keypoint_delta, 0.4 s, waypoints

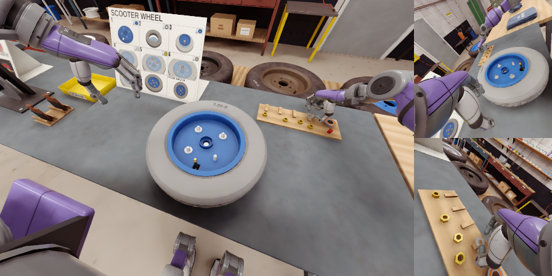R 409 388 388, 1 100 0, -19 0 98, 15, tips 17 26 107, 17 68 107, 7 43 74, -10 41 66. L -213 214 280, 0 100 0, -93 0 -36, 60, tips 15 -9 124, 21 -85 125, 4 -84 125, -12 -85 122. Base. Head 19 55. Camera 411, 0 81 58, 100 0 0

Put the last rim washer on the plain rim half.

R500511500501500495499500504t500500500i500500501m500500500r500500500 L500500500504500502495500499t500500500i500500500m500500500r500501500 B500500500
